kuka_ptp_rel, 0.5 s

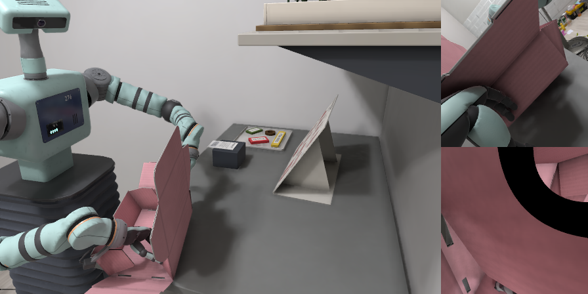R joints 14 30 -4 105 78 -67 -84, 524 -238 39, 82 -4 -58, -3 99 -11, 0, tips 17 23 104, 17 36 102, 4 32 98. L joints 61 35 -57 89 100 -64 -9, 482 0 62, 1 -8 -100, -16 98 -8, 50, tips 12 -9 105, 18 -77 105, 4 -67 107. Torso joints 276. Base. Camera 842 -782 578, -26 88 -39, 96 27 -3

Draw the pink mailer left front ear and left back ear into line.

R: PTP_REL {A1 -0.09, A2 0.01, A3 -0.02, A4 0.21, A5 -0.10, A6 0.00, A7 0.12}
L: PTP_REL {A1 -0.14, A2 -0.33, A3 -0.98, A4 -0.29, A5 -1.32, A6 -0.20, A7 0.72}
L: GRIP(56.3)
L: SET_index({index_x 0.1, index_y 7.8, index_z 0.1})
L: SET_middle({middle_x 0.0, middle_y -2.7, middle_z -1.5})
